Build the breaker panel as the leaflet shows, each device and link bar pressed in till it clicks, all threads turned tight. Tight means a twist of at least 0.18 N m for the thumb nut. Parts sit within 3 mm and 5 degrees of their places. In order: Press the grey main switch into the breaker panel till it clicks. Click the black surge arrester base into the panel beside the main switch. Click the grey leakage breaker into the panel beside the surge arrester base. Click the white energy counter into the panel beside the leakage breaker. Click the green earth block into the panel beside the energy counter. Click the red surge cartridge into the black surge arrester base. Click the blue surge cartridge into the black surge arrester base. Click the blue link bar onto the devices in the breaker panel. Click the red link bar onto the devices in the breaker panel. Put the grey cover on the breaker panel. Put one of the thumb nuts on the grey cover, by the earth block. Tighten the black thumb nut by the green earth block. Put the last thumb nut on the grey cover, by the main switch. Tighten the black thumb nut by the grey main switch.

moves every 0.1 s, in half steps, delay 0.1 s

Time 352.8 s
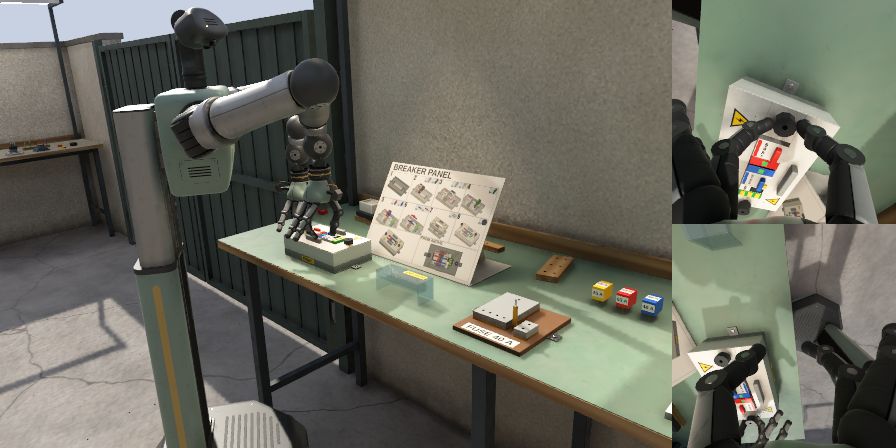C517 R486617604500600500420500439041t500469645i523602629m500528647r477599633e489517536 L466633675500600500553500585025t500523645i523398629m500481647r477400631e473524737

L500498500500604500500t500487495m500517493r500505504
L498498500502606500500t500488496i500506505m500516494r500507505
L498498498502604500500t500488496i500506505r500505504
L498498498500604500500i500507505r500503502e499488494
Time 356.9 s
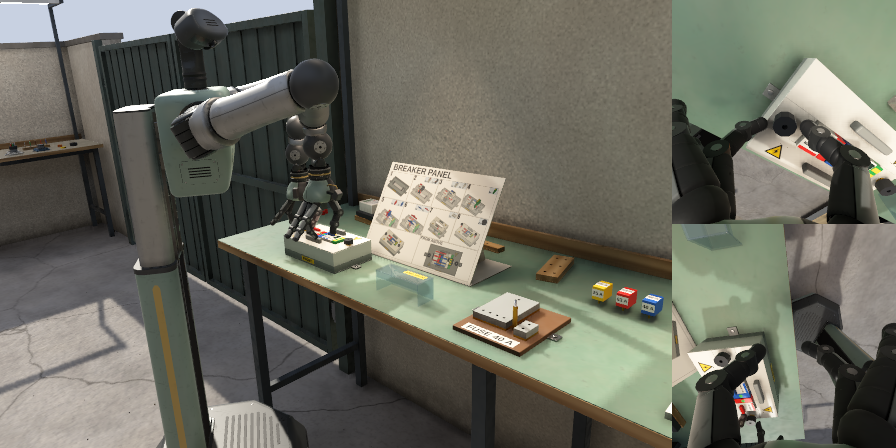C517 R486617604500600500420500439041t500469645i523602629m500528647r477599633e489517536 L466633675500600500595500470037t500528645i523398629m500473646r477399631e473521735

L498500500500396500500e502508504
L498500500498394500500
L496498500498392500500t500499500m500501500r500498498e499508506
L496498500498394500500t500495500m500505500
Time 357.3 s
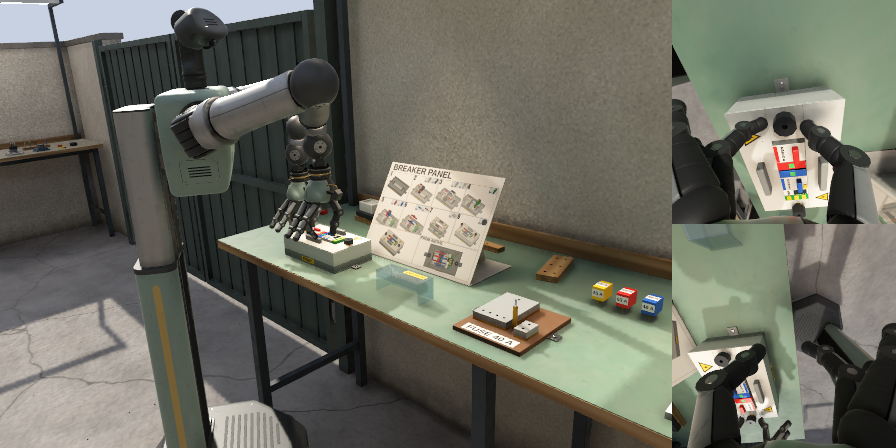C517 R486617604500600500420500439041t500469645i523602629m500528647r477599633e489517536 L466633675500600500588500547037t500528645i523398629m500473646r477399631e473523736

L498498500500400500500
L498500500500440500500m500505500
Lt500495500m500505500
L498498500500502500500t500498500m500505500
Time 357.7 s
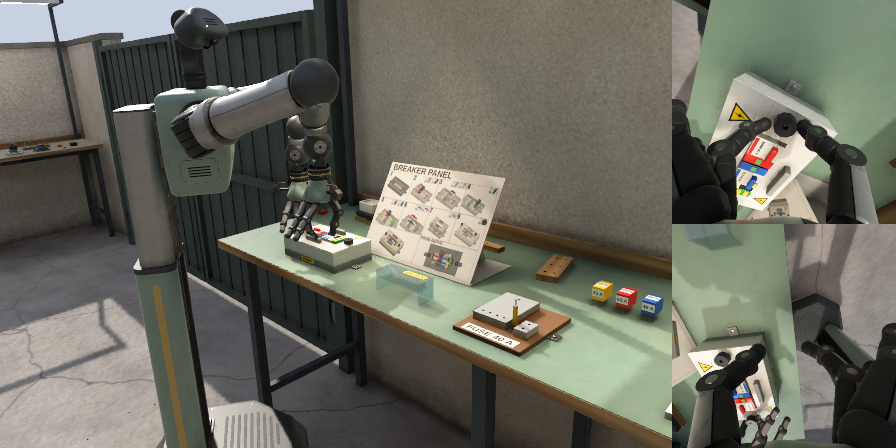C517 R486617604500600500420500439041t500469645i523602629m500528647r477599633e489517536 L466633674500600500541500591028t500524645i523398629m500478646r477400631e473525737

L498498500500514500500t500501500m500505500e500492496
L496500500500548500500m500505500
L496500500500584500500t500496499i500500501m500504499r500498498
L498498500500602500500t500491498i500503503m500510496r500501500
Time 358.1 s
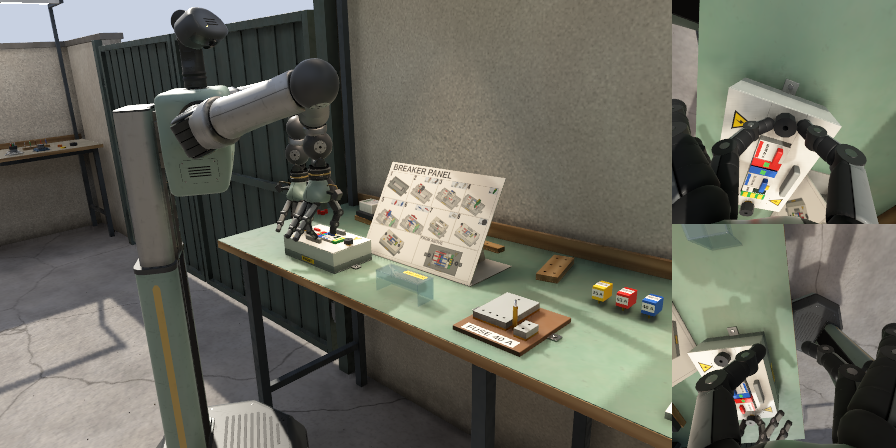C517 R486617604500600500420500439041t500469645i523602629m500528647r477599633e489517536 L466633674500600500562500578025t500524645i523398629m500482647r477400631e473524737

L500498500502606500500t500486496i500506505m500516493r500504503e501488494
L500498500502606500500i500506505m500516493r500506505
L498498500500606500500t500487496i500506505m500517493r500505504
L498498498500608500500i500506505r500504503e498490500
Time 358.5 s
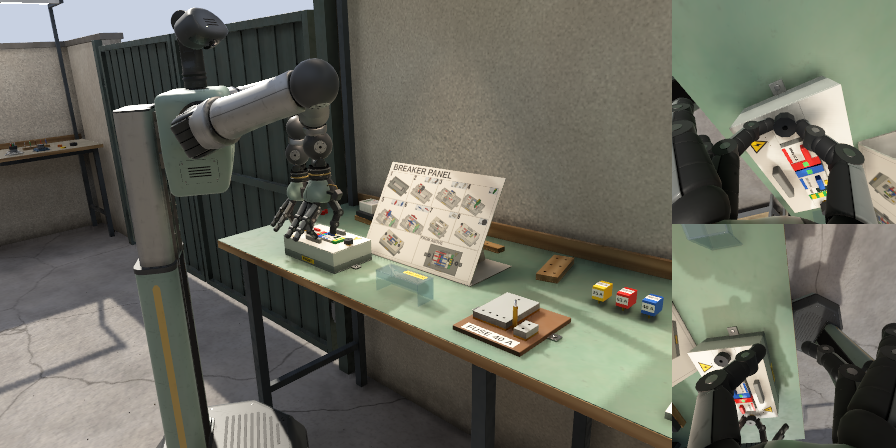C517 R486617604500600500420500439041t500469645i523602629m500528647r477599633e489517536 L466633675500600500598500521022t500522645i523402633m500482646r477406636e473522736

L498498498500608500500i500507505
L498498498502608500500i500507505r500503502e501488494
L498498498500606498500i500506504m500518493
L498498498500608500500i500506504e499488494
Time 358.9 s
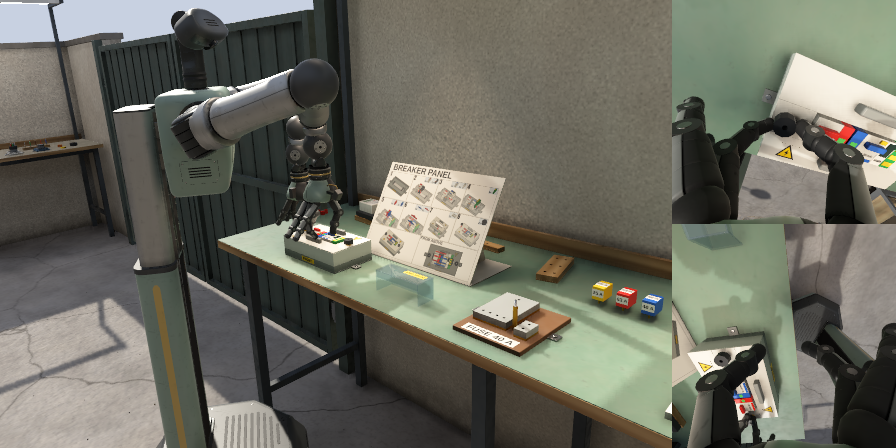C517 R486617604500600500420500439041t500469645i523602629m500528647r477599633e489517536 L466633675500600500583500445021t500521645i523409639m500482646r477410639e473520735

L498498498500608500500
L498498496502606500500m500518493r500501501
L496498496502606500500
L496498498500606500500e499490492
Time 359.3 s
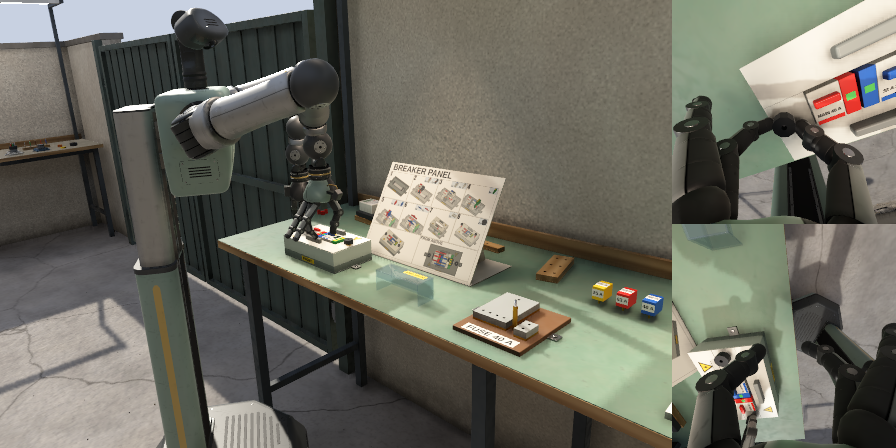C517 R486617604500600500420500439041t500469645i523602629m500528647r477599633e489517536 L466634675500600500518500402021t500521645i523415642m500482647r477411640e473518734

L496498498500606500500
L496498498500606500500
L496498498500608500500
L496498498500608500500e497488494
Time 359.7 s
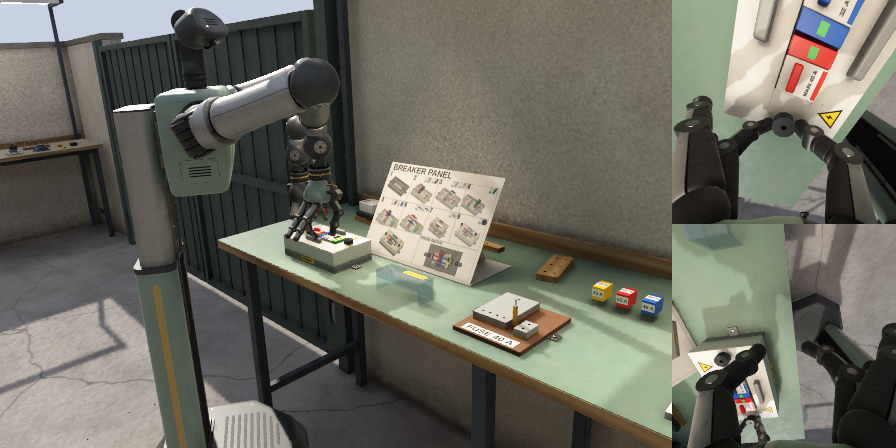C517 R486617604500600500420500439041t500469645i523602629m500528647r477599633e489517536 L466634675500600500443500418021t500520645i523415642m500481647r477413641e473516733

L496498498502596500500
L496498498502562500500
hold
hold
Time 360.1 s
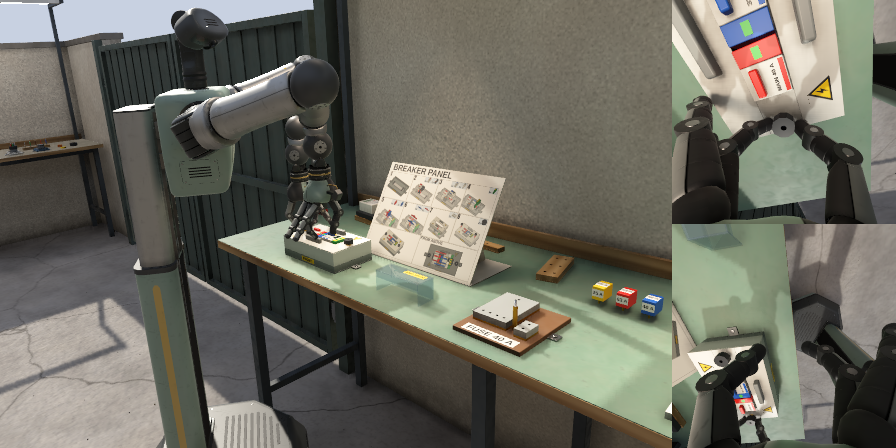C517 R486617604500600500420500439041t500469645i523602629m500528647r477599633e489517536 L466634675501600500405501470021t500520645i523415642m500481647r477413641e473514731

hold
hold
L496498498500496500500t500495498m500510497
L496498498500494500500t500501500m500501500r500499500
L496498498498492500500m500499500
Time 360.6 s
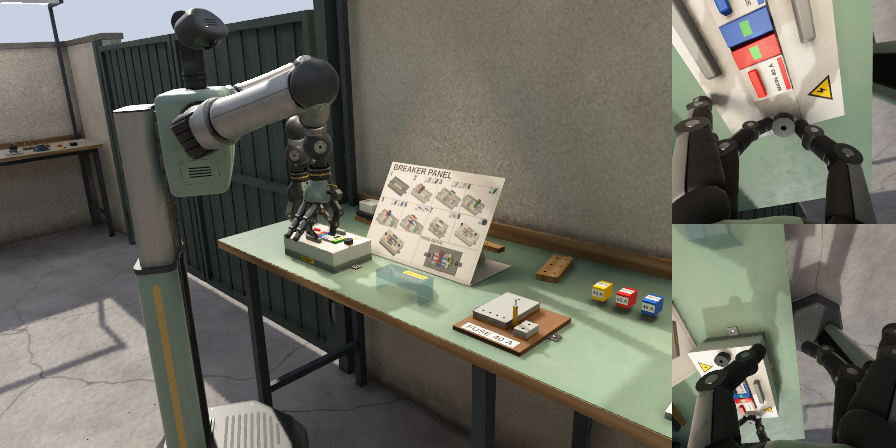C517 R486617604500600500420500439041t500469645i523602629m500528647r477599633e489517536 L466634675501600500405501470022t500520645i523415642m500481647r477413641e473514731

L498498500498486500500t500501500
L498498500500454500500t500501500m500500499
L498500500500420500500t500502500r500501501
L498500500498402500500t500505500i500499499m500496499r500501501e499508508
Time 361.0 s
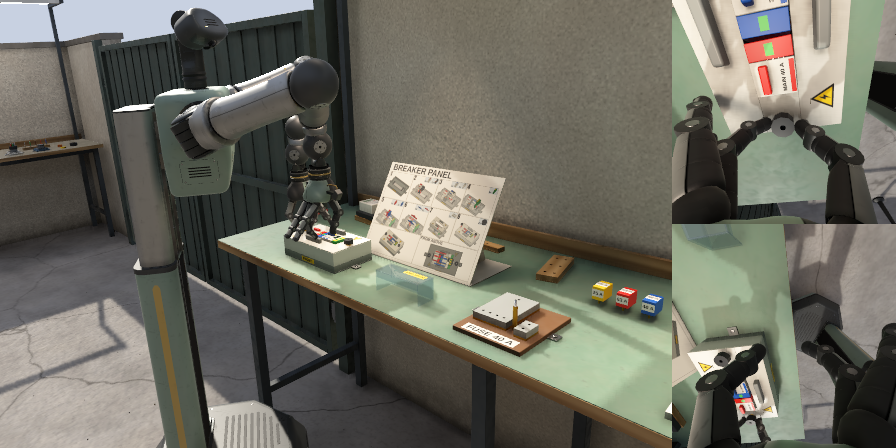C517 R486617604500600500420500439041t500469645i523602629m500528647r477599633e489517536 L466633674500600500415500448026t500522645i523415642m500478647r477413641e473515732

L498500502498398500500t500506500i500491494m500494499r500492495
L496498502500398500500i500490493m500494500
L496498500500402500500i500489492m500497500r500488490e502508502
L498498500498402498500i500490493
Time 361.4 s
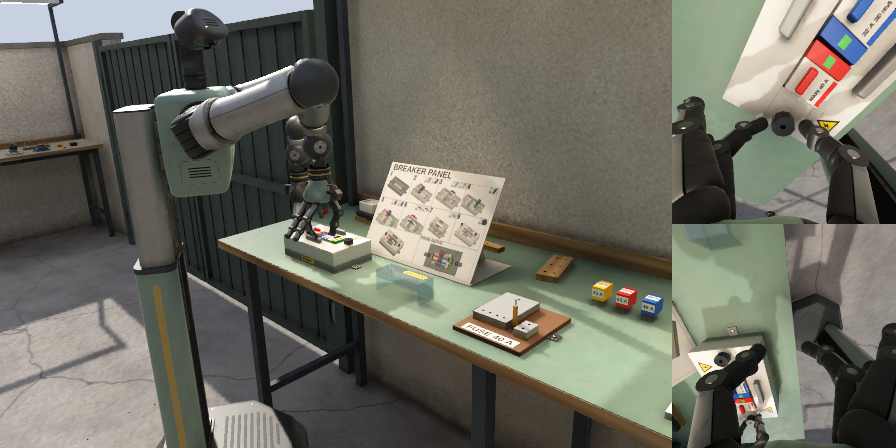C517 R486617604500600500420500439041t500469645i523602629m500528647r477599633e489517536 L466633675500600500465500406035t500526645i523409639m500474646r477409639e473517733

L500500500498400498500i500492493m500501500
L498500500500402500500i500494495r500494495e502508502
L498498500500400500500r500494495
L498498500498400500500i500496496r500494495
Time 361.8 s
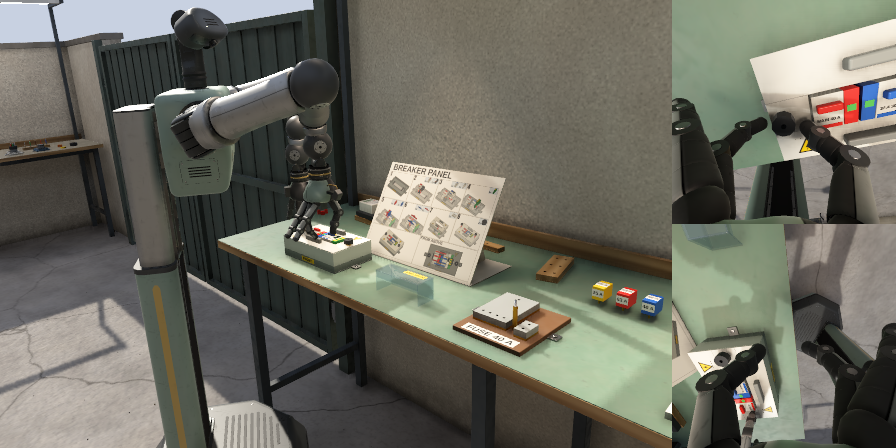C517 R486617604500600500420500439041t500469645i523602629m500528647r477599633e489517536 L466633675500600500545500411037t500528645i523401632m500473646r477404635e473519734

L498500500498400500500i500497497r500493494e499508506
L498500502500400500500r500496496
L498498500500402500500
L496498500498400500500r500499499
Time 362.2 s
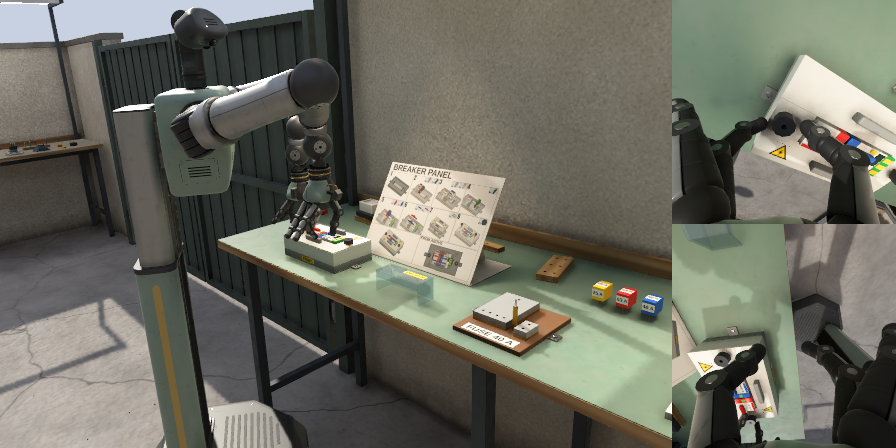C517 R486617604500600500420500439041t500469645i523602629m500528647r477599633e489517536 L466633675500600500594500466037t500528645i523400632m500473646r477398630e473521735

L498498500498400498500t500498500m500501500e498506504
L498500500500402500500t500495500m500505500
L498500500500408500500
L498498500500442500500t500495500
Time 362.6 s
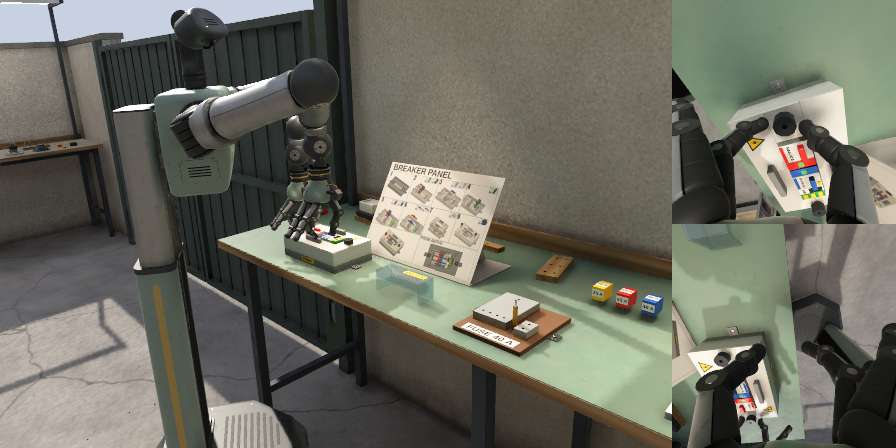C517 R486617604500600500420500439041t500469645i523602629m500528647r477599633e489517536 L466633675500600500592500538032t500526645i523400632m500475646r477397629e473522736

L496498502500484500500t500495500m500505500
L498498500500504500500t500495500
L496500500500514500500t500501500m500504500
L496500500500550500500t500499500m500501500e500492496
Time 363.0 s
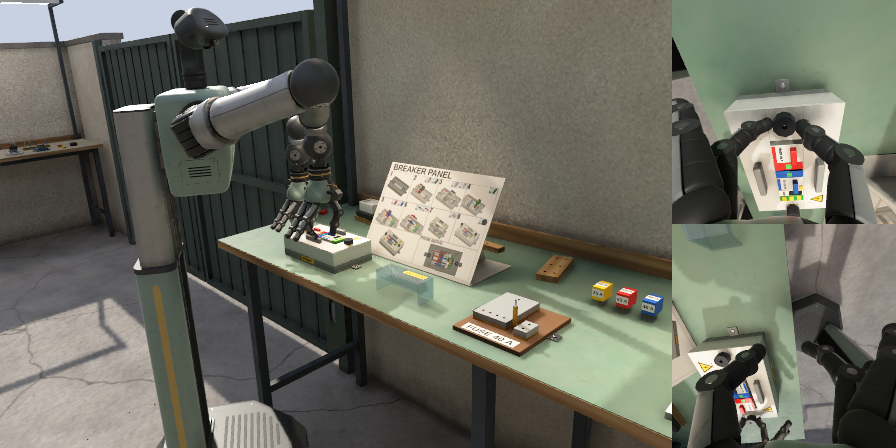C517 R486617604500600500420500439041t500469645i523602629m500528647r477599633e489517536 L466633675500600500586500550025t500522645i523400632m500480647r477397629e473523737

L496498500500588500500t500495498i500498498m500507498r500502502
L498498500500606500500t500489497i500501501m500512496r500505504
L498500500500608500500t500486495i500505504m500517493r500506505e498492498
L498498498502610500500i500506505m500516494r500506505
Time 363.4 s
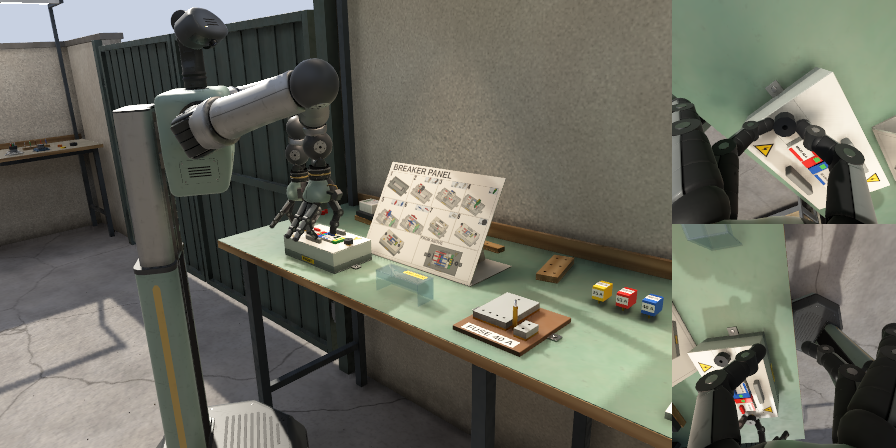C517 R486617604500600500420500439041t500469645i523602629m500528647r477599633e489517536 L466634675500600500599500489022t500522645i523402633m500482646r477400632e473522736

L498498498502610500500i500507505m500517494r500506505
L498498498500610500500t500487496i500506504r500506505e500492496
L498498498500608500500i500505503r500507505
L496498498500610500500i500506503
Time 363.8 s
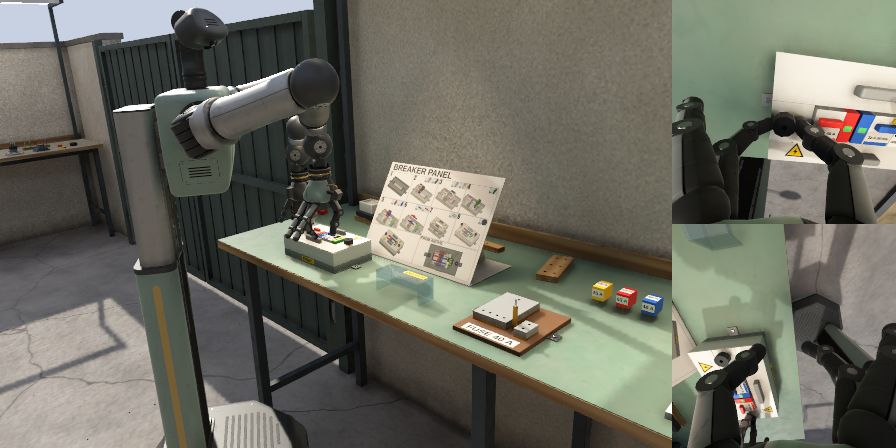C517 R486617604500600500420500439041t500469645i523602629m500528647r477599633e489517536 L466634675500600500559500420022t500521645i523409639m500481646r477407637e473520735

L496498500500610500500t500488496i500506504m500518493e497490494
L498498500500612500500i500507504r500504502
L496498498502610500500
L496498498502610498500i500503501r500504503
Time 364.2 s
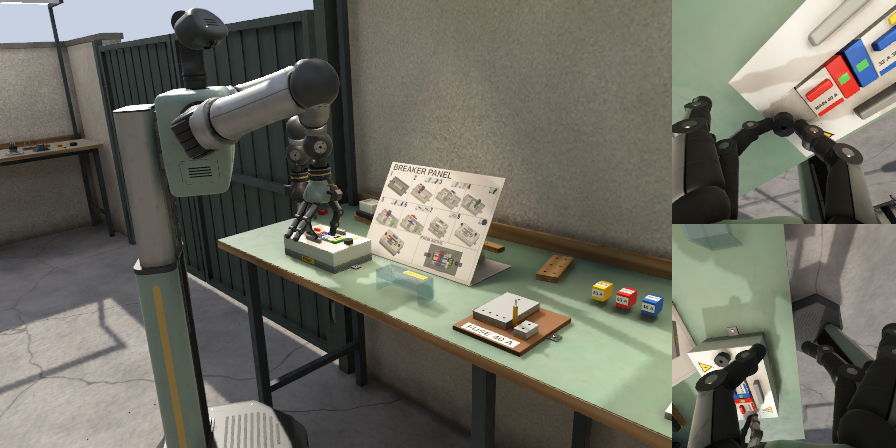C517 R486617604500600500420500439041t500469645i523602629m500528647r477599633e489517536 L466634675500600500482500402021t500520645i523416643m500481647r477412641e473517733

L498498500500610500500i500502501r500505503e498490498
L498498500500608500500t500489496i500502501r500504502
L498498498500602500500i500503501r500499499
L498498498500566500500r500500499e500492496
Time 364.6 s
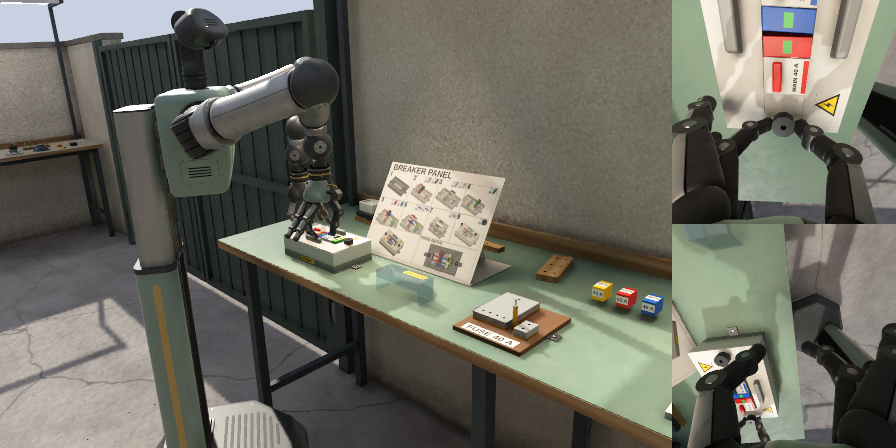C517 R486617604500600500420500439041t500469645i523602629m500528647r477599633e489517536 L466634675500600500416500446021t500520645i523419644m500481647r477418644e473516732

Lr500502501
hold
Li500501500r500504502
hold
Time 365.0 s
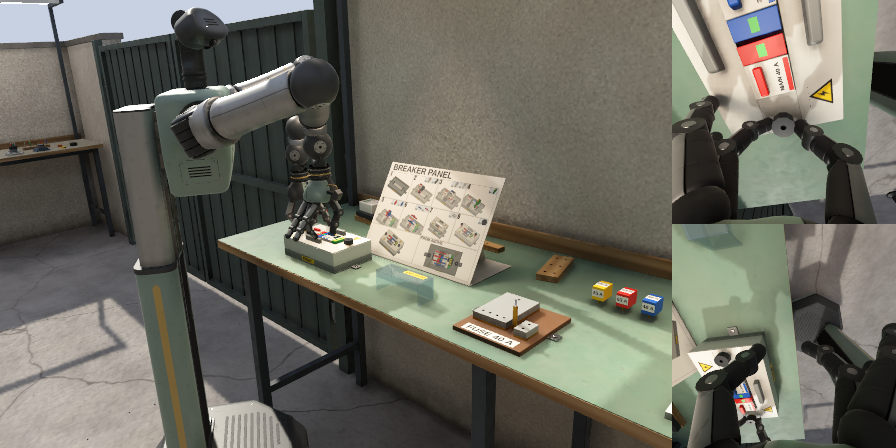C517 R486617604500600500420500439041t500469645i523602629m500528647r477599633e489517536 L466634675500600500407500463021t500520645i523422645m500481647r477418643e473515731

hold
L498498498500496500500t500494498m500509497r500499500
L498498498500494500500t500499500i500499500m500501500
L498498498500492500500t500501500m500499500
L498498498500486500500t500501500
